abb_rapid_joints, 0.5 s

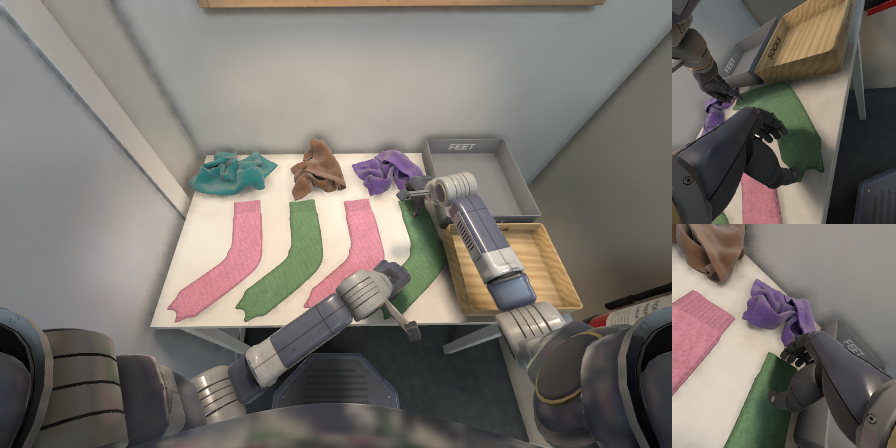R joints 44 33 -60 73 24 -54 7, 586 -232 843, 0 0 -100, 99 11 0, 55, tips 15 12 124, 21 82 125, 4 82 125, -12 83 122, -27 85 109. L joints -59 5 2 94 -8 -63 13, 313 -135 842, 0 0 -100, -70 71 0, 55, tips 15 -12 124, 21 -82 125, 4 -82 125, -12 -83 122, -27 -85 109. Torso joints 663. Base. Head 0 58. Camera 102 -1 1510, 53 0 -85, 0 -100 0
T_ROB_R: MoveAbsJ [43.5,33.5,-59.9,72.9,23.9,-54.3,7.2], vmax, fine, tool0;
T_ROB_R: g_MoveTo 55.3;
T_ROB_R: Set_thumb [15.2,11.9,124.1];
T_ROB_R: Set_index [21.0,82.1,125.4];
T_ROB_R: Set_middle [4.0,82.2,124.9];
T_ROB_R: Set_ring [-12.4,82.8,121.7];
T_ROB_R: Set_little [-27.3,84.8,109.3];
T_ROB_L: MoveAbsJ [-59.3,5.2,2.2,93.9,-7.7,-63.0,12.7], vmax, fine, tool0;
T_ROB_L: g_MoveTo 55.2;
T_ROB_L: Set_thumb [15.3,-11.9,124.1];
T_ROB_L: Set_index [21.0,-82.1,125.3];
T_ROB_L: Set_middle [4.1,-82.1,124.9];
T_ROB_L: Set_ring [-12.4,-82.7,121.6];
T_ROB_L: Set_little [-27.3,-84.8,109.3];
Set_torso [662.9];
Set_base [0.0,0.0,0.0];
Set_head [-0.1,58.0];

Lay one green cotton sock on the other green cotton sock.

T_ROB_R: MoveAbsJ [43.3,32.9,-59.7,69.8,24.3,-51.2,5.8], vmax, fine, tool0;
T_ROB_R: g_MoveTo 55.5;
T_ROB_R: Set_thumb [15.3,11.7,124.1];
T_ROB_R: Set_index [21.0,83.0,125.6];
T_ROB_R: Set_ring [-12.5,82.6,121.7];
T_ROB_L: MoveAbsJ [-59.0,5.6,2.1,90.3,-7.9,-59.7,13.1], vmax, fine, tool0;
T_ROB_L: Set_thumb [15.5,-11.7,124.1];
T_ROB_L: Set_index [21.0,-83.0,125.5];
T_ROB_L: Set_middle [4.1,-82.1,124.8];
T_ROB_L: Set_ring [-12.4,-82.9,121.6];
T_ROB_L: Set_little [-27.3,-84.9,109.2];
